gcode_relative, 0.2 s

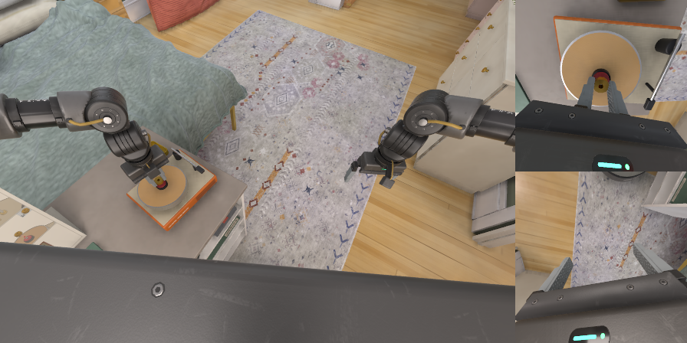R 483 -298 135, 0 0 -100, 0 100 0, 110. L 429 371 123, 0 0 -100, 74 -67 0, 24. Base. Camera 117 37 755, 51 2 -86, 8 -100 2

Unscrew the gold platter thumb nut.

T2 G91 G1 X-0.2 Y-0.5 Z0.7 A0.0 B-0.2 C19.9 S0.0
